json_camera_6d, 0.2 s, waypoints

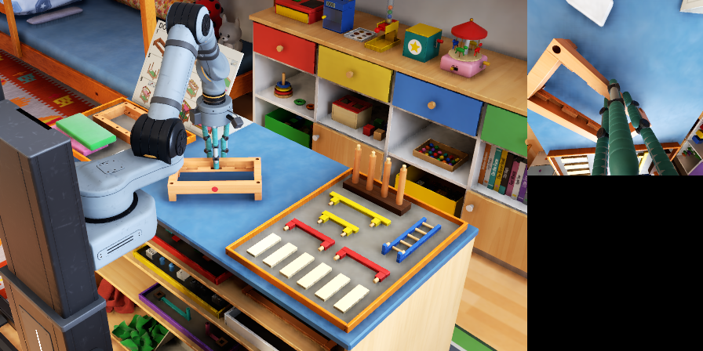R -138 -45 1965, -1 83 56, -3 -56 83, 31. Base. Camera 1106, 1 -83 -55
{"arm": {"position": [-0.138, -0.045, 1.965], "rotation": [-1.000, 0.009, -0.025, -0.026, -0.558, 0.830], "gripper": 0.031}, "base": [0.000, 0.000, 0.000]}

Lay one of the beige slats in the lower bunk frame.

{"arm": {"position": [-0.138, -0.040, 1.967], "rotation": [-1.000, 0.013, -0.020, -0.024, -0.556, 0.831], "gripper": 0.021}, "base": [0.000, 0.000, 0.000]}
